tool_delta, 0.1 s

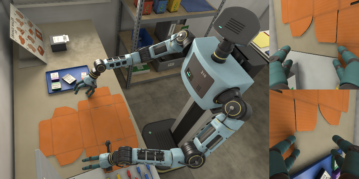R -220 1000 727, -49 77 -41, -75 -61 -25, 80, tips 19 -48 131, 19 48 131, -19 48 131, -19 -43 132. L -78 992 278, -64 77 3, 75 61 24, 104, tips 19 60 131, 19 -60 131, -19 -60 131, -19 54 133. Base. Camera 1794, 10 78 62, 99 -13 0

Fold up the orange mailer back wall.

R506468479501502498501t500500500i500500500m500500500r500489499 L507540473501499497501i500500500m500500500r500512497 B500500500
